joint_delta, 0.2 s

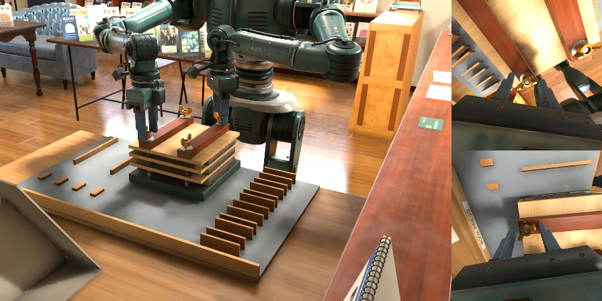R joints 76 15 -76 74 74 -96 -41, 529 -50 163, 0 0 -100, -99 -13 0, 50. L joints 76 29 -84 119 79 -95 43, 349 61 164, 0 0 -100, -72 -70 0, 50. Torso joints 487. Base. Camera 1404 589 603, -82 -40 -42, -44 90 2

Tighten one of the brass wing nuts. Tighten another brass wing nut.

R509503485503512508210500 L479499522501489481790500 B500500500
